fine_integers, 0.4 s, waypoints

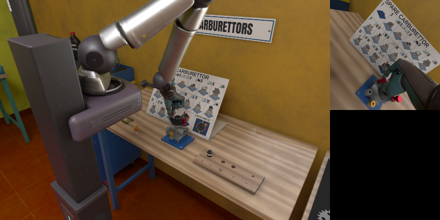R 391 -15 132, 0 0 -100, 97 25 0, 4, tips 15 32 124, 17 58 125, 7 45 69, -10 42 62, -22 40 56. Base. Camera -316 -592 657, 66 58 -48, 65 -76 -2
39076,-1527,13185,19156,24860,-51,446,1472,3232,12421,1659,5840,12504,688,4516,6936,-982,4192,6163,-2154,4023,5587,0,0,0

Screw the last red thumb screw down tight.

39068,-1478,13191,19162,24864,-58,943,724,2967,12420,2347,6125,12495,689,4515,6946,-984,4191,6176,-2088,4031,5515,-3,0,1
